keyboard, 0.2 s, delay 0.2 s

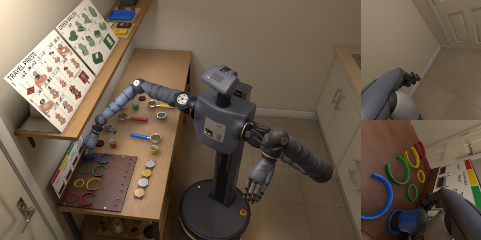R -581 1361 1250, -47 88 5, -11 0 -99, 43, tips 16 15 124, 23 73 125, 6 73 126, -10 43 56, -22 42 51. L 274 955 687, 0 100 0, 59 0 81, 96, tips 15 12 123, 21 -106 124, 4 -106 125, -13 -107 122, -28 -104 102. Base. Camera 1440, -1 66 75, 100 1 0

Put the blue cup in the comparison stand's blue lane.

R> a1 f6 w2 x15
